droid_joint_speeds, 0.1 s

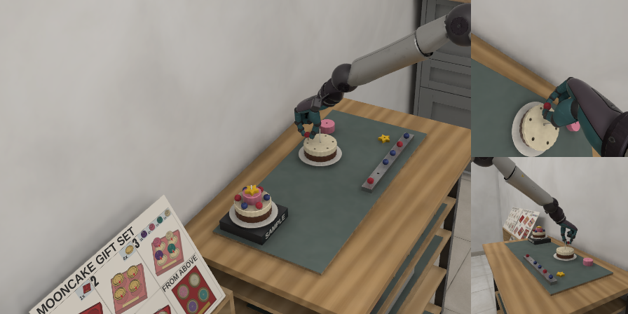R joints 5 60 22 67 -40 21 25, 752 104 87, 0 1 -100, 99 15 0, 4, tips 15 35 124, 15 62 125, 7 45 63, -10 42 56, -22 42 51. Torso joints 699. Camera -394 1334 1191, 63 -52 -57, -68 -73 -8

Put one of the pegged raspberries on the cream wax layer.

[-0.02, 0.05, 0.00, -0.06, 0.00, 0.01, 0.00, 1.00, 0.000, 0.000, 0.000, 0.000, 0.000, 0.000, 0.000, 0.000, 0.000, 0.000, 0.000, 0.000, 0.000, 0.000, 0.000, 0.000]
